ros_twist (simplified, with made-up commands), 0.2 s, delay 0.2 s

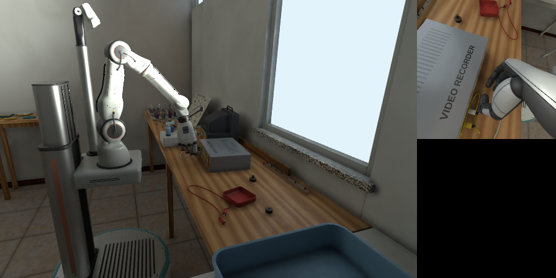R 503 111 862, 34 37 -86, -13 -89 -43, 11, tips 24 44 155, 25 90 156, 9 62 106, -14 57 94, -31 56 83. Base. Camera 241 -1221 1358, 23 93 -30, 97 -24 2

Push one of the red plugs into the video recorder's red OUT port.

twist: {linear: {x: -0.020, y: -0.226, z: 0.004}, angular: {x: -0.09, y: -0.04, z: -0.32}}
gripper: {position: 0.010}
thumb: {thumb_x: 0.000, thumb_y: 0.000, thumb_z: 0.000}
index: {index_x: 0.000, index_y: 0.000, index_z: 0.000}
middle: {middle_x: 0.000, middle_y: 0.000, middle_z: 0.000}
ring: {ring_x: 0.000, ring_y: 0.000, ring_z: 0.000}
little: {little_x: 0.000, little_y: 0.000, little_z: 0.000}
cmd_vel: {linear: {x: 0.000, y: 0.000}, angular: {z: 0.00}}
